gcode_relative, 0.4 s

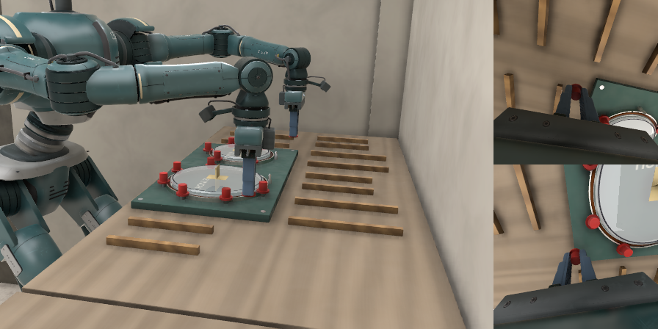R 584 -113 68, 0 0 -100, -37 93 0, 16. L 455 443 60, 1 1 -100, 26 -97 0, 16. Base. Camera 988 -949 372, -42 86 -27, 89 45 3

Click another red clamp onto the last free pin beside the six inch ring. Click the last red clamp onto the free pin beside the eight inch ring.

T1 G91 G1 X-19.3 Y90.8 Z10.7 A0.0 B-0.2 C7.6 S0.2
T2 G91 G1 X9.2 Y-83.1 Z11.7 A0.0 B0.0 C0.0 S0.0
